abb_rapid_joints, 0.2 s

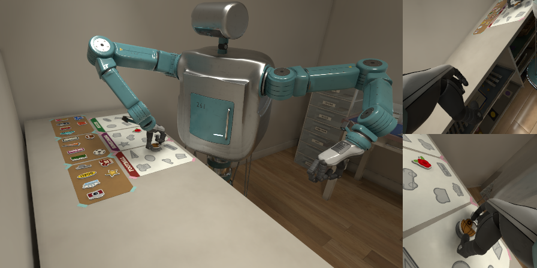R joints -63 144 33 130 118 -51 -114, 229 -215 12, 0 0 -100, -100 7 0, 25, tips 17 19 107, 16 73 108, 6 45 63. L joints 79 126 -86 124 126 -48 -59, 273 459 132, 0 0 -100, -77 64 0, 28, tips 16 -17 107, 16 -76 107, 6 -44 75. Torso joints 259. Base. Camera 983 429 535, -80 -44 -41, -51 86 7
T_ROB_R: MoveAbsJ [-63.2,144.2,33.4,130.4,117.6,-50.7,-113.7], vmax, fine, tool0;
T_ROB_R: g_MoveTo 25.2;
T_ROB_R: Set_thumb [16.8,19.1,106.9];
T_ROB_R: Set_index [16.4,73.5,107.6];
T_ROB_R: Set_middle [6.3,45.0,63.1];
T_ROB_L: MoveAbsJ [78.6,125.6,-86.4,124.1,125.5,-47.6,-58.8], vmax, fine, tool0;
T_ROB_L: g_MoveTo 28.2;
T_ROB_L: Set_thumb [16.4,-16.9,106.6];
T_ROB_L: Set_index [16.3,-76.5,107.2];
T_ROB_L: Set_middle [6.3,-43.6,74.8];
Set_torso [258.6];
Set_base [0.0,0.0,0.0];

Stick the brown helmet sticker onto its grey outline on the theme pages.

T_ROB_R: MoveAbsJ [-65.1,145.3,33.3,129.3,116.5,-49.8,-113.7], vmax, fine, tool0;
T_ROB_R: g_MoveTo 10.0;
T_ROB_R: Set_thumb [17.3,28.1,104.6];
T_ROB_R: Set_index [17.4,64.5,104.5];
T_ROB_R: Set_middle [6.2,45.0,63.0];
T_ROB_L: g_MoveTo 28.3;
T_ROB_L: Set_thumb [16.6,-17.0,106.0];
T_ROB_L: Set_index [16.3,-76.6,107.2];
T_ROB_L: Set_middle [6.3,-43.6,74.9];
